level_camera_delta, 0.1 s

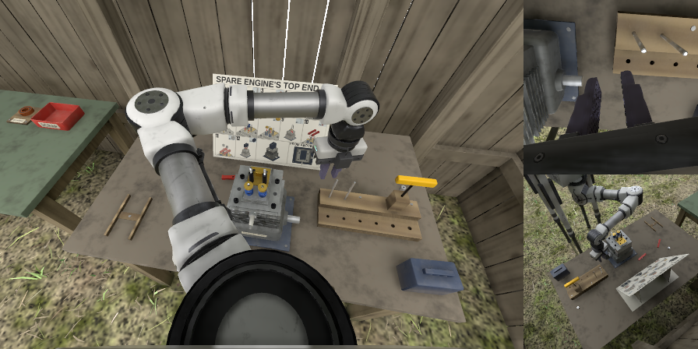R 180 497 364, 0 100 -1, 99 1 13, 22. Base. Head 0 54. Camera 695, 0 81 59, 100 0 0

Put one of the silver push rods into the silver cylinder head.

R533516512500528499500 B500500500
